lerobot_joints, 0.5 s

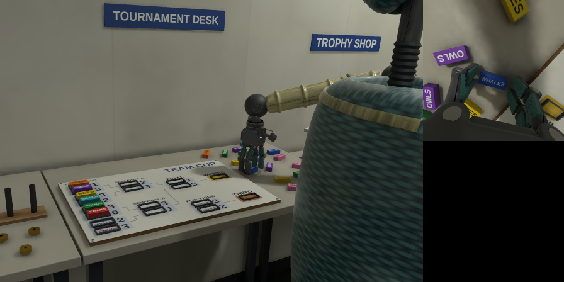R joints 112 60 58 109 96 74 39, 695 -351 14, 0 0 -100, -12 99 0, 70. Torso joints 547. Base. Camera -266 729 545, 71 -64 -29, -66 -75 5
{"j1.pos": 111.6, "j2.pos": 60.0, "j3.pos": 58.3, "j4.pos": 109.3, "j5.pos": 96.0, "j6.pos": 74.5, "j7.pos": 38.7, "grip.pos": 63, "t1.pos": 547.0, "forward.pos": 0.0, "left.pos": 0.0, "turn_left.pos": 0.0}

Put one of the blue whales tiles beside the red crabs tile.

{"j1.pos": 111.6, "j2.pos": 60.0, "j3.pos": 58.3, "j4.pos": 109.3, "j5.pos": 96.0, "j6.pos": 74.5, "j7.pos": 38.7, "grip.pos": 39, "t1.pos": 546.9, "forward.pos": -0.1, "left.pos": 0.0, "turn_left.pos": 0.0}
